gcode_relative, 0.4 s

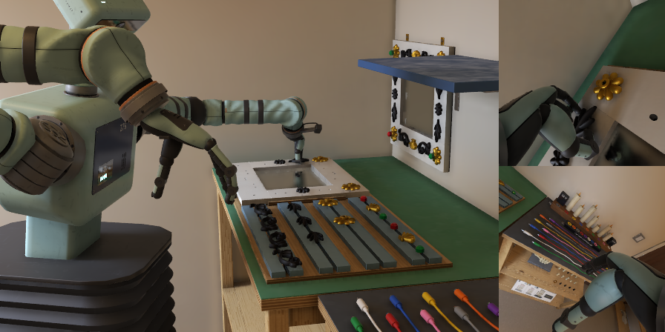R 398 -394 263, 0 0 -100, 100 0 0, 81, tips 13 -10 103, 18 89 104, 3 90 105. L 386 729 25, 1 1 -100, 6 -100 -1, 18, tips 13 -18 91, 14 -60 91, 5 -37 53. Base. Camera 638 -1148 495, -21 95 -24, 98 21 -3

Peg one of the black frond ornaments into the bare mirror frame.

T2 G91 G1 X0.0 Y0.0 Z-0.4 A0.0 B0.0 C0.0 S25.7
T2 M100 (thumb) -0.6 7.4 0.7
T2 M100 (index) -1.1 -6.0 1.0
